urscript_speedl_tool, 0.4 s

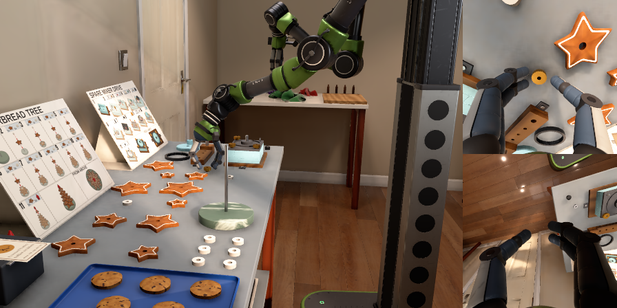R 194 139 1975, -3 100 4, -34 3 -94, 27, tips 0 -23 145, 12 21 146, -12 21 146. L -79 427 1527, 0 100 0, -93 0 -36, 34, tips 0 26 145, 12 -25 147, -12 -25 146. Base. Camera 1302, 0 25 97, 100 -1 0

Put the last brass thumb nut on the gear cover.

speedl(in_tool([0.000, 0.000, 0.000, 0.00, 0.00, 0.00]), a=5) # right
rq_move(200) # right
set_thumb([0.000, 0.000, 0.000]) # right
set_index([0.000, 0.000, 0.000]) # right
set_middle([0.000, 0.000, 0.000]) # right
speedl(in_tool([0.001, 0.000, 0.004, 0.00, 0.00, 0.00]), a=5) # left
rq_move(191) # left
set_thumb([0.000, -0.005, 0.000]) # left
set_index([0.000, 0.007, 0.002]) # left
set_middle([0.000, 0.006, 0.000]) # left
set_base([0.000, 0.000, 0.000])
